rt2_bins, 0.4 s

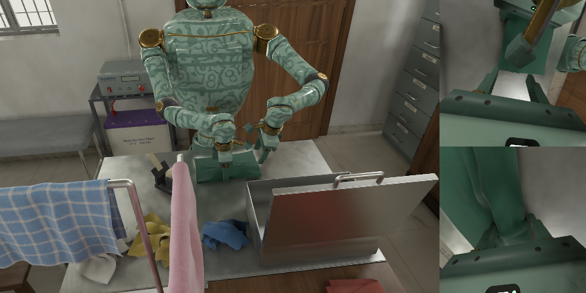R 519 43 15, 1 1 -100, 100 7 1, 64. L 514 169 94, -15 -24 -96, -98 -6 17, 59. Base. Camera 1381 25 769, -81 0 -59, 3 100 -3

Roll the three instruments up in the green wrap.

0 127 128 128 128 128 128 118 128 128 128 128 128 128 117 128 128 128
